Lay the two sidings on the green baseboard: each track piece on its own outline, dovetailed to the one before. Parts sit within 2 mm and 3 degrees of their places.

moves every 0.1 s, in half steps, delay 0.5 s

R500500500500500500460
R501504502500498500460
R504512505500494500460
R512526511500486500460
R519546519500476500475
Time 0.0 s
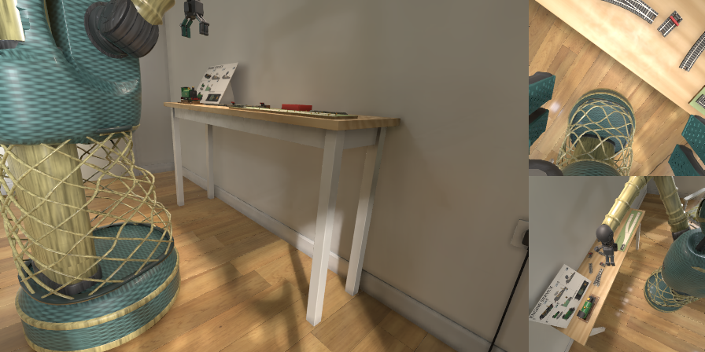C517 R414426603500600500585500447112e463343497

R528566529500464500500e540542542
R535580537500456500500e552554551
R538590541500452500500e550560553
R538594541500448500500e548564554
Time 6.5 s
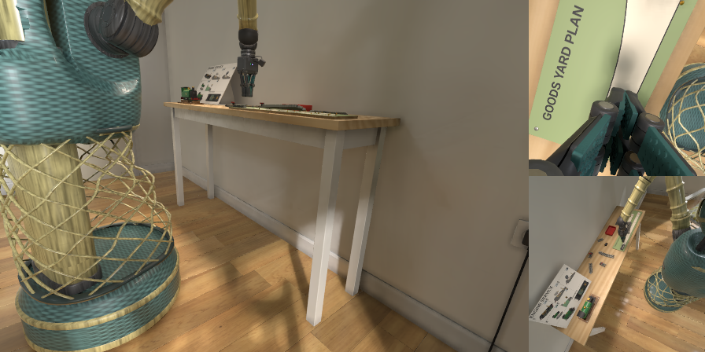C517 R485493547500600501426501433000e475344468

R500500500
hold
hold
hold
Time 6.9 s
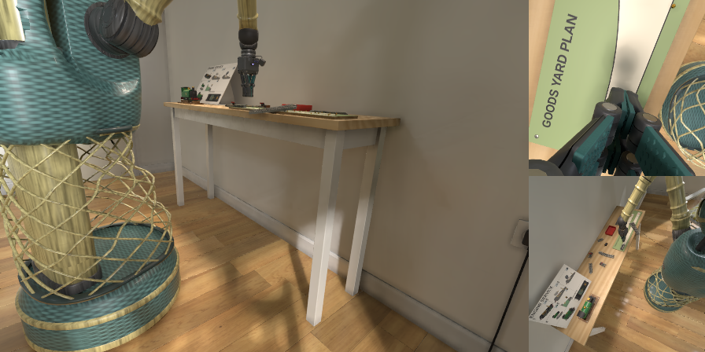C517 R485493546501600501425501434000e474344469

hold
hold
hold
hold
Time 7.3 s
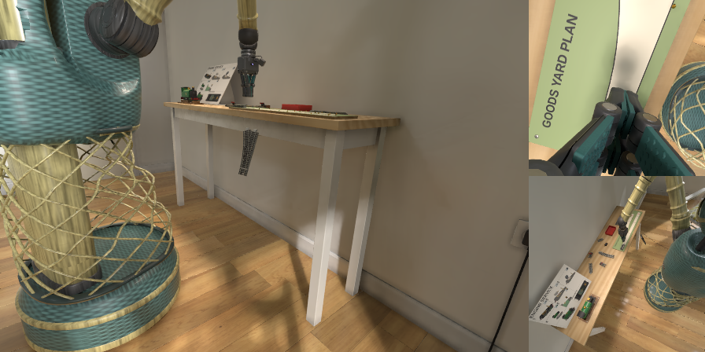C517 R485493546501600501425501434000e474344469

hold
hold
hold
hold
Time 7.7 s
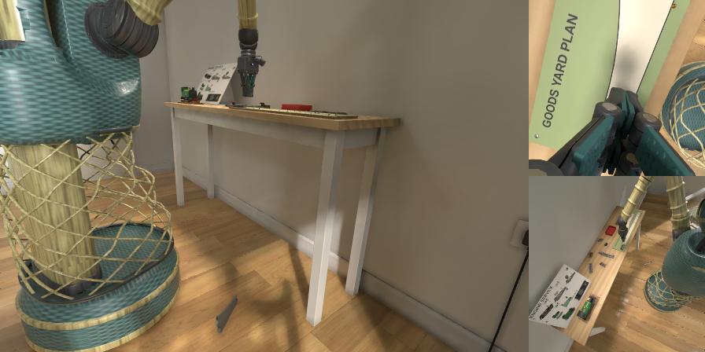C517 R485493546501600501425501434000e474344469

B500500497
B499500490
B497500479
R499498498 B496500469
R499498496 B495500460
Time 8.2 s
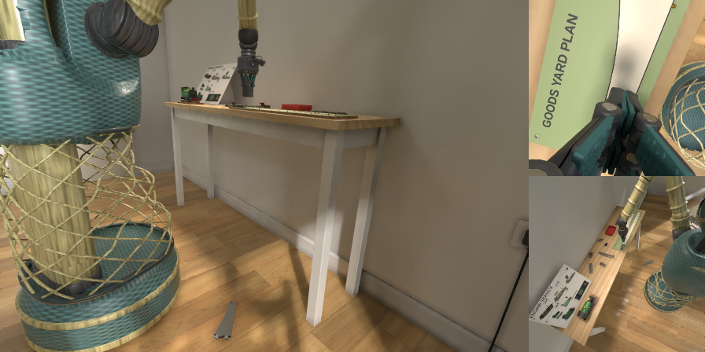C517 R485493546501600501425501434000e474344469

B493500451
R499500498 B492500443
B492500436
B491501431
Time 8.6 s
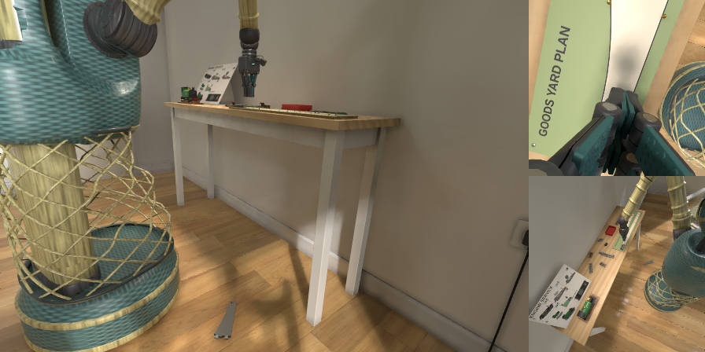C517 R487493541501600500423501436000e474344465

R500498500 B490501426
B490501424
B489501422
B489501421
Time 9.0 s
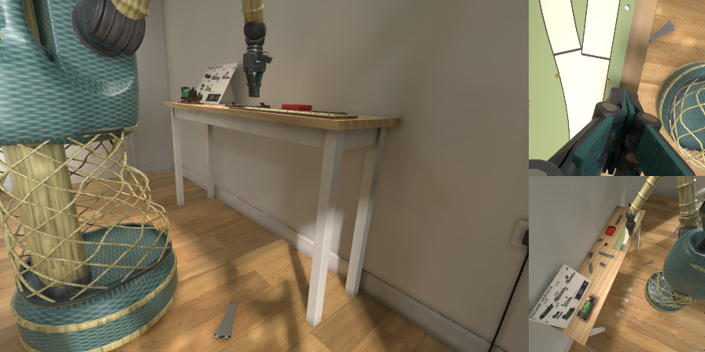C517 R494493518501600500414501448000e469344444

B490501423
B490501425
B490501429
B491501434
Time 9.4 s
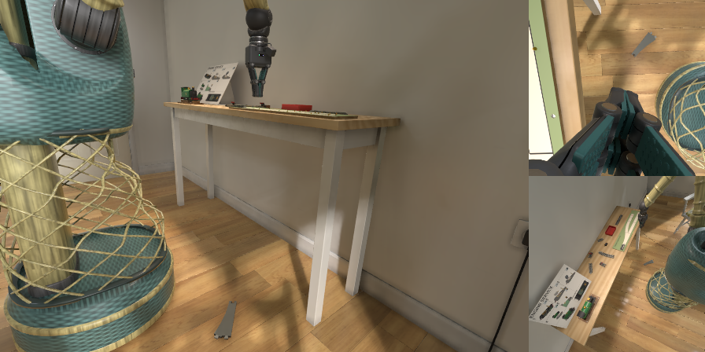C517 R497493475501600500404501472000e452344405

B492501441
B493500448
B494500456
R501500502 B495500464
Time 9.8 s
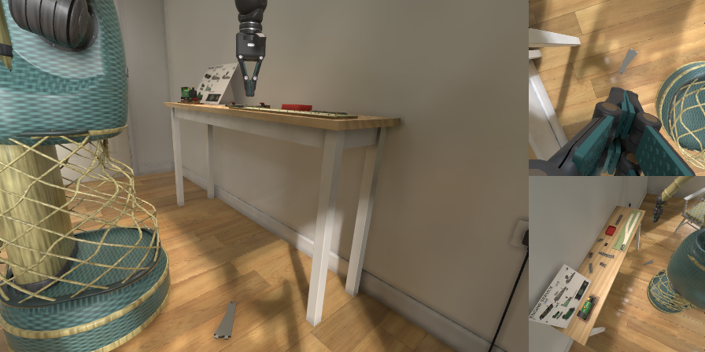C517 R490493436501600500400501495000e431344379

R501500504 B497500474
B498500484
R501500504
hold
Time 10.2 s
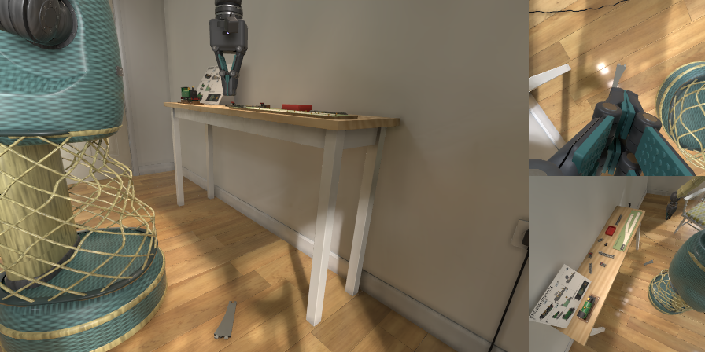C517 R481493411501600500401501511000e416344367

R501500502
hold
hold
R501502502500500500540
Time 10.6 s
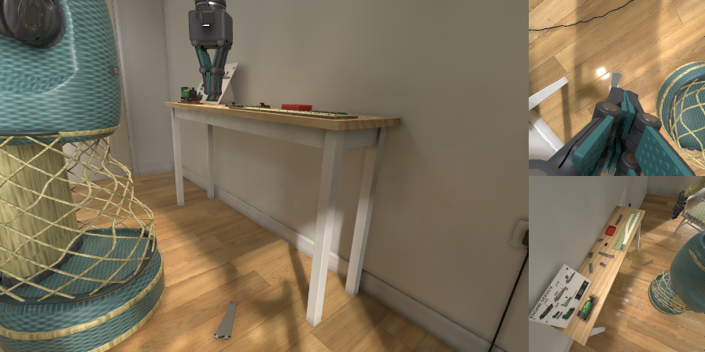C517 R474493399501600500402501519000e406344360

R502516506500500500540
R505536511500500500540
R512568519500500500538e570522537
R517594528e598536553
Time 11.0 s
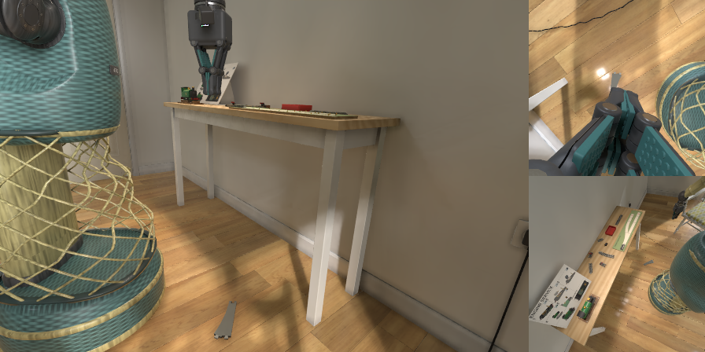C517 R474493399501600500402501519000e406344361

R521612533e617546572
R520620536e621558584
R518622536e619568591
R519622534e612578595
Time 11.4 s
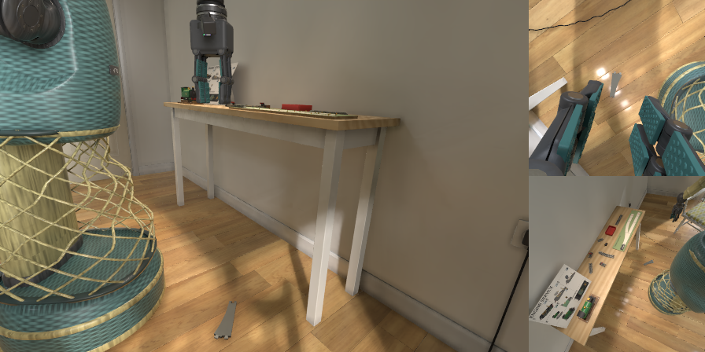C517 R475499401501600500402501519047e411345363

R519622534e604586597
R518626536e596596598
R518624536499498498500e587602596
R515624535e578608595
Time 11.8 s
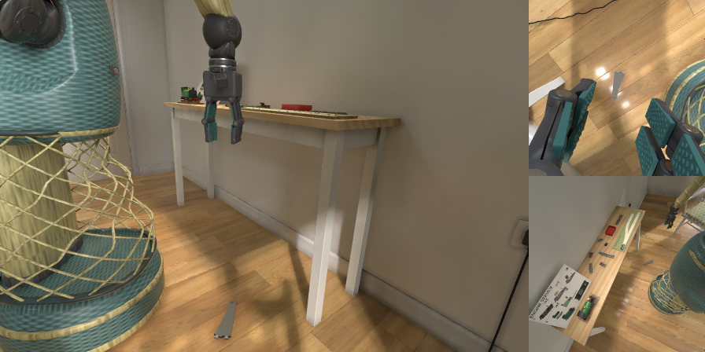C517 R480527409500600500402500519052e442359383

R513624536502498499500e567612594
R513624534502498499500e557616589
R515624533499496498500e547618577
R511624534
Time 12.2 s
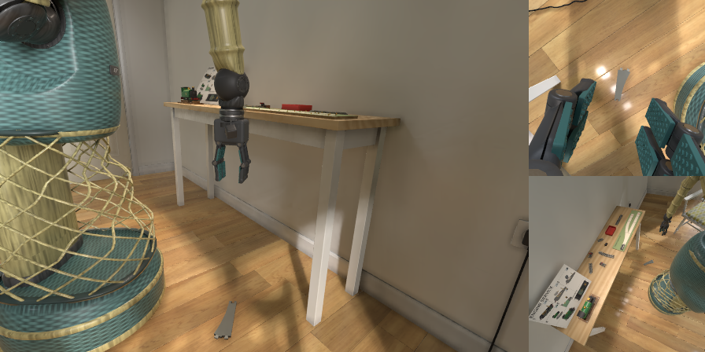C517 R484555417500600500402500519052e463380404

R509624535499498498500
R509622535499496498500
R505624536
R503626537501496497500
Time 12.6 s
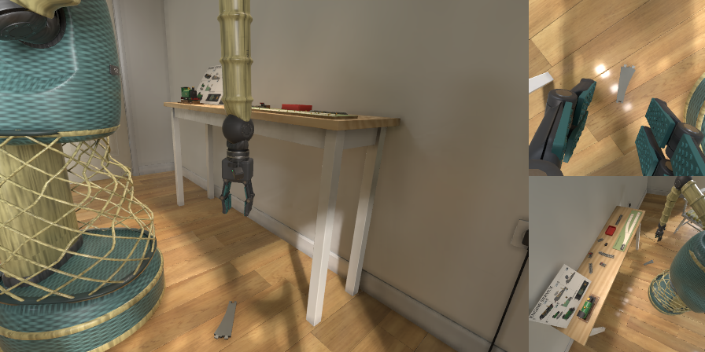C517 R487583424500600500401500517052e476406422

R501624537501496497500
R497622539500496500500
R494622542500494500500
R492622542499494498500
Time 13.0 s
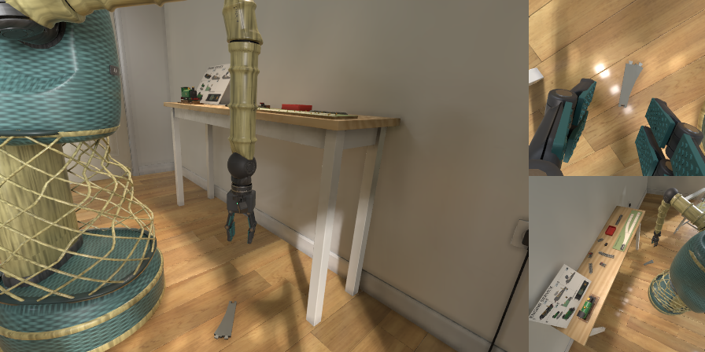C517 R489607431500600500401500515052e481426431

R487618544499494498500
R483616545
R481606546501496497500
R479596546501494497500
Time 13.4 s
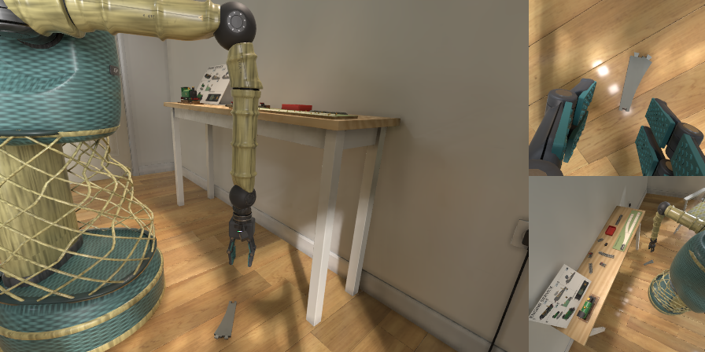C517 R489635440499600500401499512052e482454438

R478582545
R477572541499496498500e465576522
R480564538e467566515
R479564540e464566513
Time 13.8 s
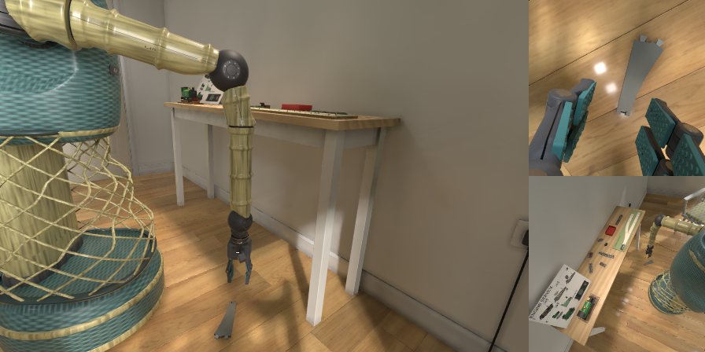C517 R486661450499600500400499509052e477481446

R478546530500498500500e470548518
R491524518
R495512510
hold
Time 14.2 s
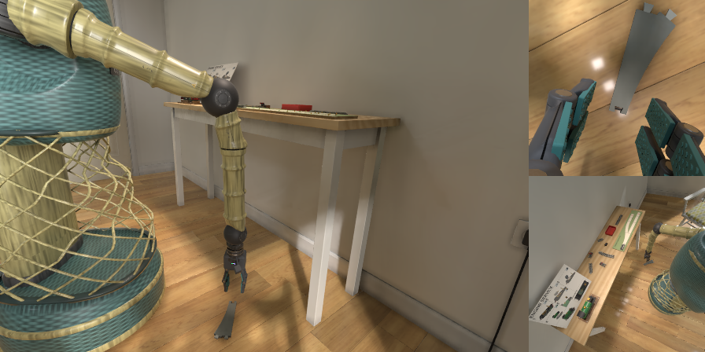C517 R481678458500600500400500505052e470499451

hold
hold
hold
R499508498500500500494
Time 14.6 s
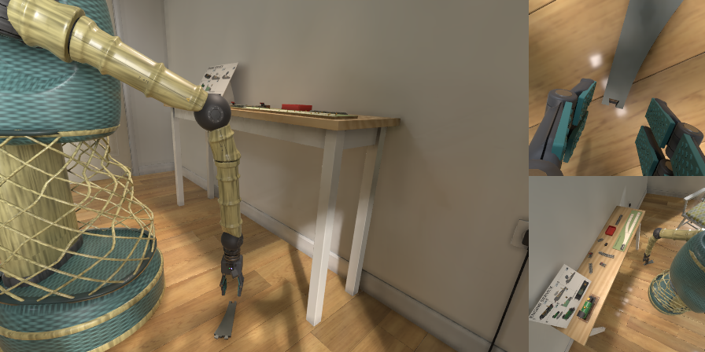C517 R477687465500600500400500504052e463510453

R501518496
R500532494
R500542494
R498550492500502500500
R500548494
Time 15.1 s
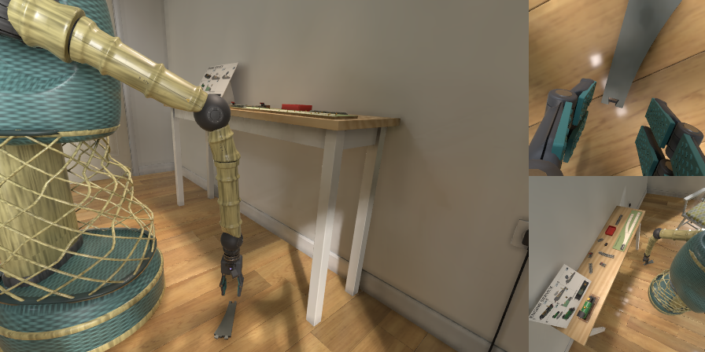C517 R477687465500600500400500504052e463512453

R501542496
R501536497
R500528500
R498518501
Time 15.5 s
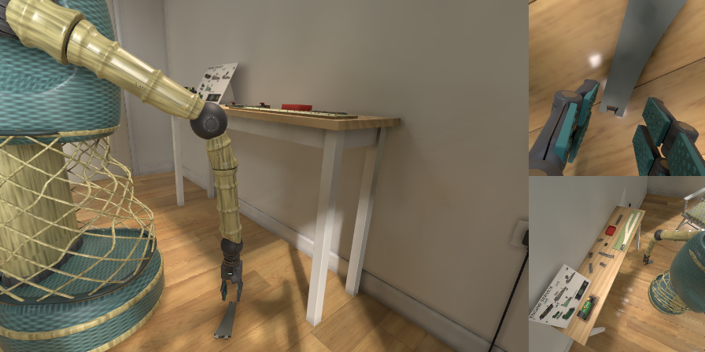C517 R477695463500600500400500504046e459522448

R500508500
hold
hold
R502498499500500500460
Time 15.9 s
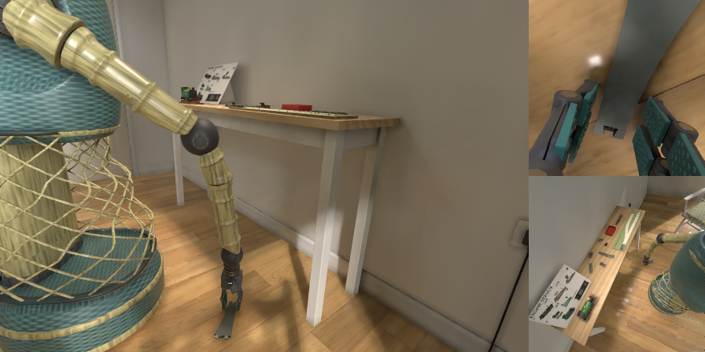C517 R477704463499600500400499505046e453531443

R502500499500500500460
R500500500500500500460
R500500500500500500465
R500500500
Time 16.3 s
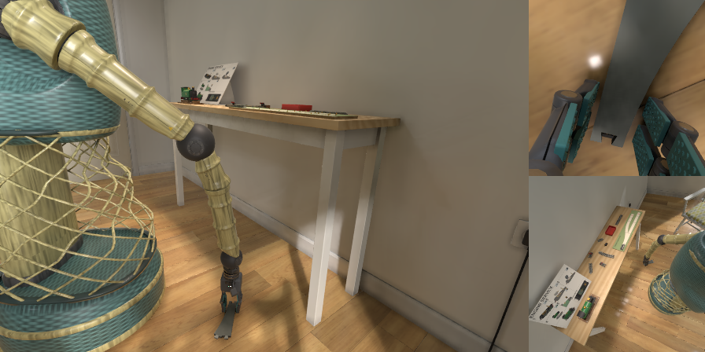C517 R477706463500600500400500505046e452533443

hold
hold
hold
hold
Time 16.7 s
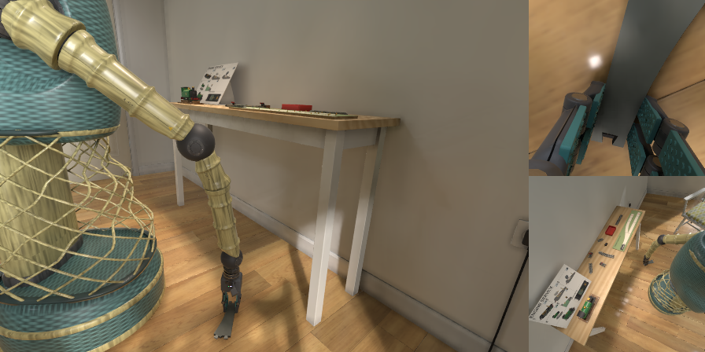C517 R477706463500600500400500505034e452533443

R502482499
R504462499
R511440495500498500500
R519424488500494500500
R535408477500484500500
R544400465499474503500
R547392456499460503500
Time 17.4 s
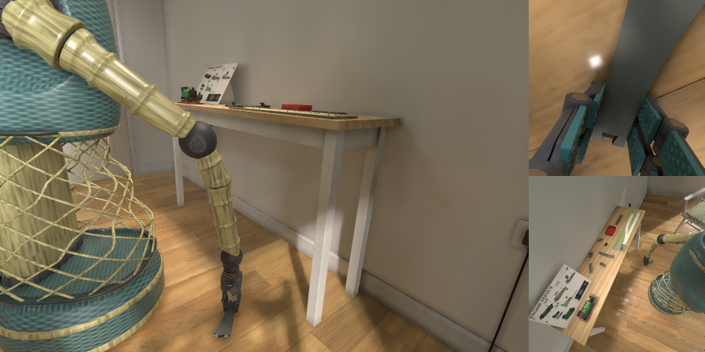C517 R478702462500600500400500505034e455528445

R543388451499446503500
R531384452499436503500e553380448
R520380456501432502500e545380457
R509376462501432502500e534374475
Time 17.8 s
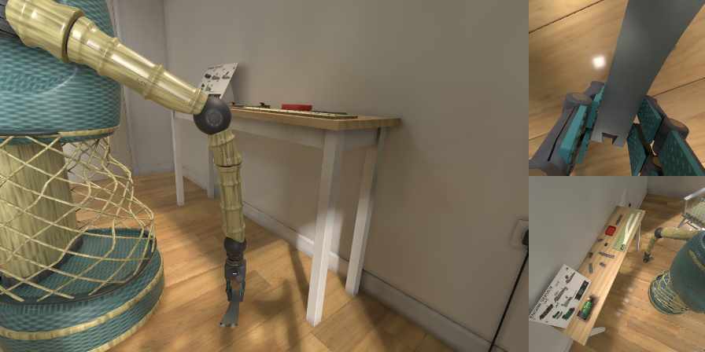C517 R485683458501600500400501493034e468507447

R499372465499434503500e524372484
R493372471499436503500
R488374474499440503500
R485372478498442501500
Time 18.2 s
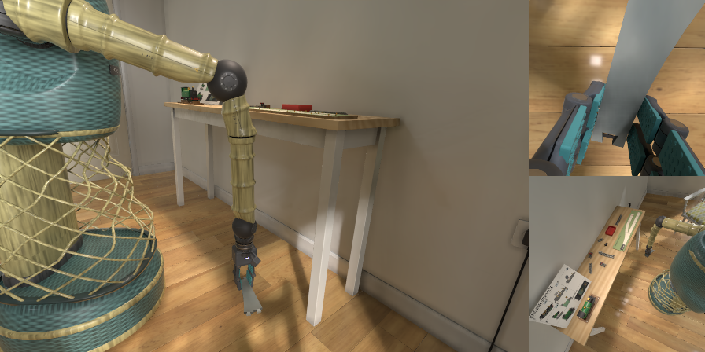C517 R491661448501600500410501456034e477488440

R483370480500446500500e489372512
R483372485499450503500e485376498
R483372485499452503500e481370481
R481372487499452503500e485370431
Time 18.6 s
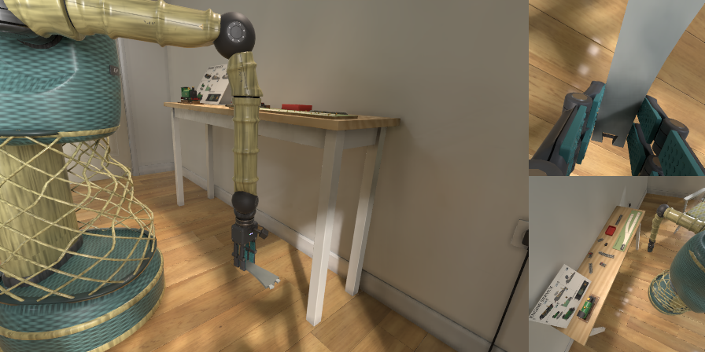C517 R491629440500600500446500416034e482452441

R480370490501456502500e487370378
R482370489502458499500
R477360493501456502500e466372332
R480362498499460503500e460392305
